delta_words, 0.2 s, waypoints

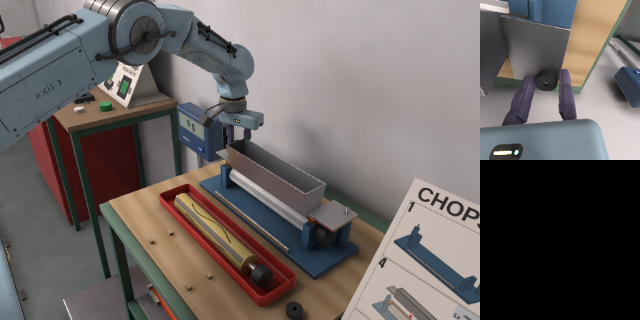R -16 418 849, 0 100 0, -87 0 50, 35. Base. Camera 533, 0 49 87, 100 -1 0

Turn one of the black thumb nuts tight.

R left 2 up 1 near 8 ccw 28
